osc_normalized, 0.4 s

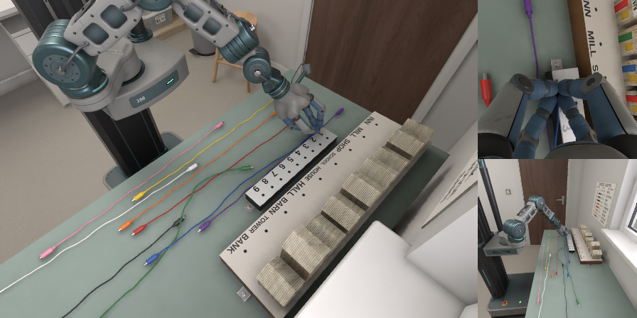R 596 281 794, 55 36 -76, 61 -79 6, 6, tips 0 -11 156, 13 0 156, 0 14 157, -14 0 157. Camera 841 -270 1404, -43 41 -80, 74 68 -5

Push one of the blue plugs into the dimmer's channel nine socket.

[0.012, -0.003, -0.020, 0.125, -0.040, 0.073, 0.70, 0.000, -0.060, 0.007, 0.059, 0.000, 0.008, 0.000, 0.047, 0.011, -0.044, 0.000, 0.009]
